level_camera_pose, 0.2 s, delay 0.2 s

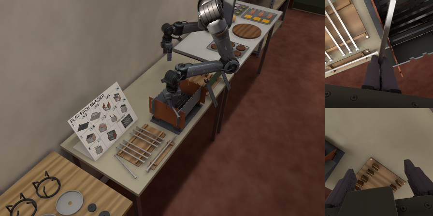R 33 1156 1754, 0 100 0, -28 0 96, 94. L 52 1159 1227, 0 100 -1, 92 0 38, 7. Base. Camera 1389, 0 69 72, 100 0 0
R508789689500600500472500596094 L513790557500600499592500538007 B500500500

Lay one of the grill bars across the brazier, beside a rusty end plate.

L518788570500600500599500488000
